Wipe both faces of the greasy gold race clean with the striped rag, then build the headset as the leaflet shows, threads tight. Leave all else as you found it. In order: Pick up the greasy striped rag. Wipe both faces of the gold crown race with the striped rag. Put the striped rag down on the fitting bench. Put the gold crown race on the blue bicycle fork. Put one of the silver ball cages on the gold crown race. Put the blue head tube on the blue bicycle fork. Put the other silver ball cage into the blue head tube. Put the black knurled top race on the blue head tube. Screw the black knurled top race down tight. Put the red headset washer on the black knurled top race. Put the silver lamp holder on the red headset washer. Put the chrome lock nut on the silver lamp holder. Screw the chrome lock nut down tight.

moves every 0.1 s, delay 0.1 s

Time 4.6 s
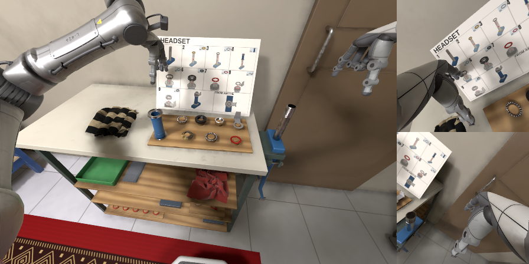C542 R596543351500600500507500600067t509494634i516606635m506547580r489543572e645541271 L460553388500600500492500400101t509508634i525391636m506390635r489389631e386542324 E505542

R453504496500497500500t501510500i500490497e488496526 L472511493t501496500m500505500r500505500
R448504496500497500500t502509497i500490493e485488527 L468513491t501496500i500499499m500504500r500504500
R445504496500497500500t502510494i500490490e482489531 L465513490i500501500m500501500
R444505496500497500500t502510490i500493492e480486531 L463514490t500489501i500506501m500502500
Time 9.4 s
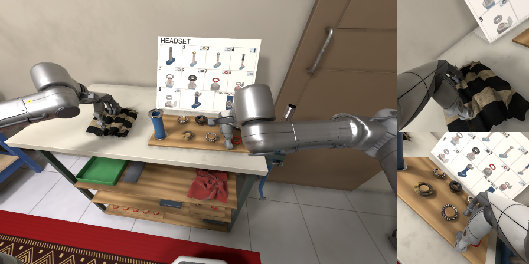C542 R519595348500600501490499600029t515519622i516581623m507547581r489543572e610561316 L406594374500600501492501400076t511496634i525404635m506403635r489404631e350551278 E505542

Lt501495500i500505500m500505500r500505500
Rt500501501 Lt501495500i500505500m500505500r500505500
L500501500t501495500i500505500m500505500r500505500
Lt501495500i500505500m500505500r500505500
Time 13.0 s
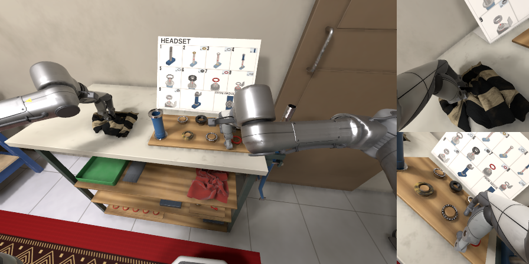C542 R519595348500600501490499600029t515520622i516582623m507547581r489543572e610561316 L406593374500600500492500400000t517458635i526448635m506447636r489448632e350551278 E505542

Lt507454473i491524487
Lt507454473
L501502500t507454473
Lt507454473
L501501499t507454474
Lt507454473
Lt507454473
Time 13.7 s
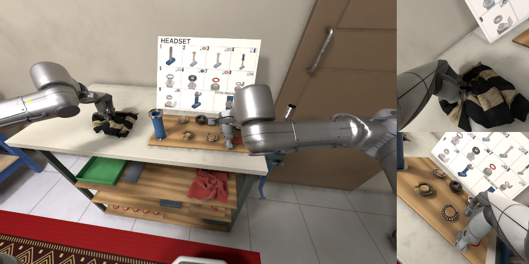C542 R519595348500600501490499600029t515520622i516582623m507547581r489543572e610561316 L406593374500600500492500400000t517458635i526448635m506447636r489448632e350551278 E505542

Lt507454473
Ri500504501 Lt507454473
L501502500t507454473
Lt507454473
Lt507454473
Ri499503502 L500501499t507454473
Rt500499501 Lt507454473
Lt507454473
L501501500t507454473
R501506499 Lt507454473
Lt507454473
Lt507454473
Lt507454473
L501502500t507454473
Lt507454473
L501501499t507454473
Lt507454473
Lt507454473
Lt507454473
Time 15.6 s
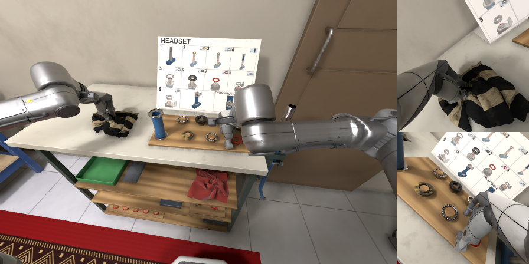C542 R519594348500600501490499600029t515520622i516582624m507547581r489543572e610561316 L406593374500600500492500400000t517458635i526447635m506447636r489448632e350551278 E505542

Lt507454473
Lt507454473
Lt507454473
L501499499500501500500t507454473
R501507499 L503490498500504500500t507454473
L505477496500507501500t507454473
L508460494500512501500t507454473
Ri500503501 L510447492499516502500t507454473
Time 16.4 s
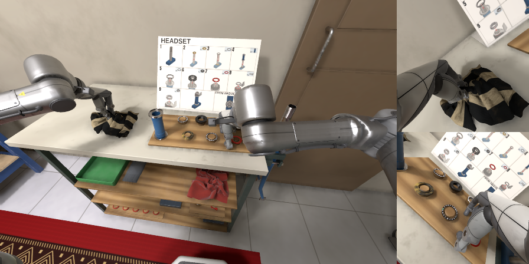C542 R519594348500600501490499600029t515520622i516582624m507547581r489543572e610561316 L408587373499600500486500401000t517458635i526447635m506447636r489448632e350549278 E505542

Rt500499501 L511437490499519502500t507454473
L513433489499521502500t507454473
L517432487499523502500t507454473
L522434485498525502500t507454473
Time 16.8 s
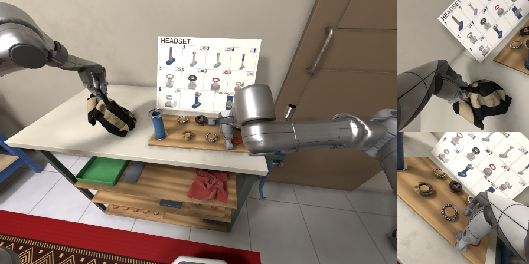C542 R519595348500600501490499600029t515520622i517582623m507547581r489543572e610561316 L413558368496600500456498410000t517458635i526447635m506447636r489448632e352538281 E505542

L531439482498528501500t507454473
L539446480498531500500t507454473
Ri499502501 L547454477499534499500t507454473
L554462475499536498500t507454473
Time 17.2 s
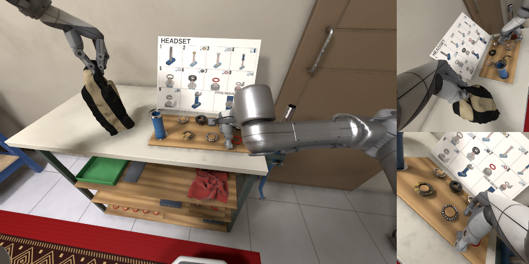C542 R519595348500600501490499600029t515520622i516582623m507547581r489543572e610561316 L428536361495600501422497437000t517458635i526447635m506447636r489448632e360535295 E505542

L558470473498537498500t507454473
R501507499 L561476471498538498500t507454473
L562486469499540500500t507454473
L563497466499541502500t507454473
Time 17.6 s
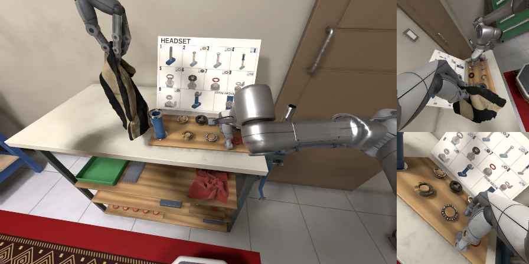C542 R519595348500600501490499600029t515519622i516582623m507547581r489543572e610561316 L448526351497600501402498478000t517458635i526447635m506447636r489448632e370533308 E505542

Ri499502502 L560513464500542505500t507454473
L556527463500542507500t507454473e549506536
L551538465501540509500t507454473e548511532
L547544469502537509500t507454473e543506525
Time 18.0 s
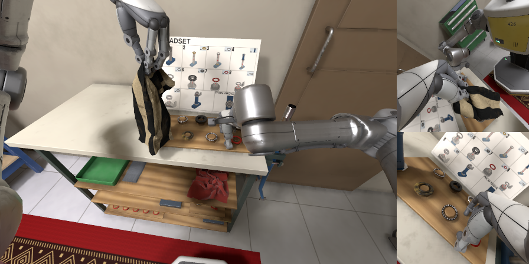C542 R519594348500600501490499600029t515519622i516582623m507547581r489543572e610561316 L474534335489599506410487542000t517457635i526447635m506447636r489448632e393534327 E505542

L540550479502529507500t507454473e535510519
L533554490501521505500t507454473
L525556503500512502500t507454473
L519555512500505501500t507454473
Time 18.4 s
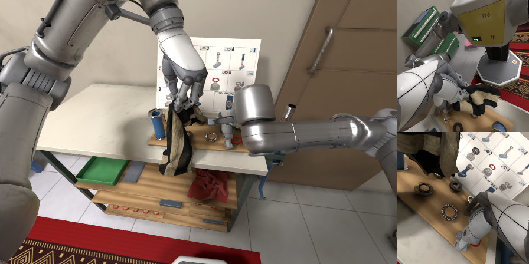C542 R519594348499600501490499600029t515520622i516582624m507547581r489543572e609561316 L487555331484598513430480568000t517457635i526447635m506447636r489448632e405542334 E505542

L515553517t507454473
Rt500498501 L513552518t507454473
L510550520t507454473
L505546521501500499500t507454473
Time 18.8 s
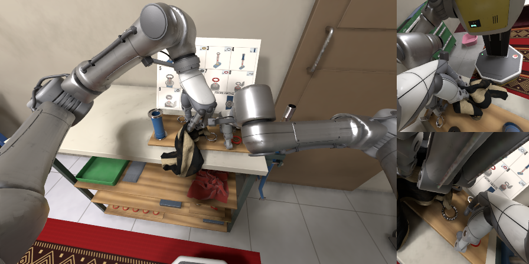C542 R519594348499600501490499600029t515519622i516582624m507547581r489543572e609561316 L492573337483598513431479569000t517457635i526447635m506447636r489448632e408552335 E505542

L496534522t507454473
L487521521t507454473
L483512518t507454473
L486508514t507454473
